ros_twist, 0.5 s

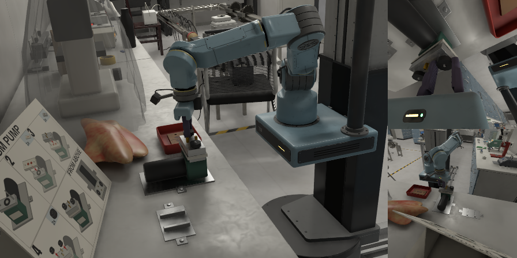R 531 265 119, -1 2 -100, -39 -92 -1, 28. Camera 754 1292 570, -21 -89 -40, -96 26 -8

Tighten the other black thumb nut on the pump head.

twist: {linear: {x: -0.002, y: 0.000, z: 0.002}, angular: {x: 0.01, y: 0.00, z: -0.21}}
gripper: {position: 0.040}
